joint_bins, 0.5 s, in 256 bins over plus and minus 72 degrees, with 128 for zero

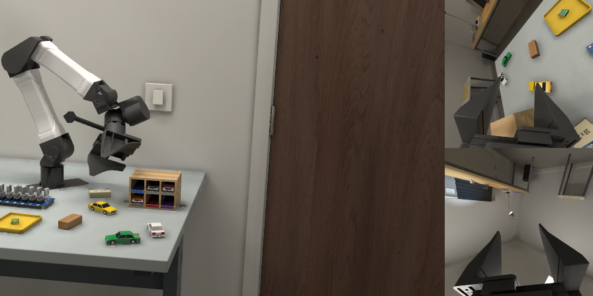R joints 2 -52 169 -15 89 -20, 350 -304 122, 98 4 -20, -11 94 -33, 75. L joints -39 -25 148 30 37 56, 309 300 119, 72 -44 -54, -63 -8 -77, 67. Camera 1687 -492 515, -74 64 -21, 65 76 5

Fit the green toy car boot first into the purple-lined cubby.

128 128 128 128 128 128 255 166 153 91 145 155 63 203
